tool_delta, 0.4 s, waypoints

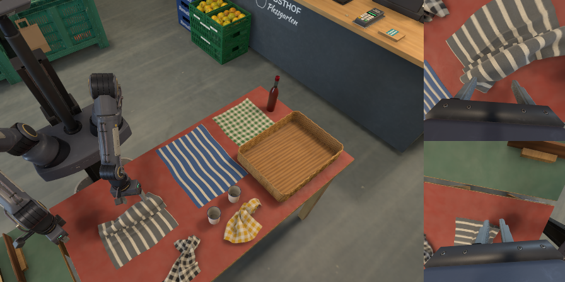R -565 1044 330, 0 100 0, -80 0 60, 22. L -348 1129 516, 16 98 -7, -99 16 -5, 78. Base. Camera 1216, -1 80 59, 100 1 0

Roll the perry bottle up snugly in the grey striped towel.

R500500500 L502503498506506531500
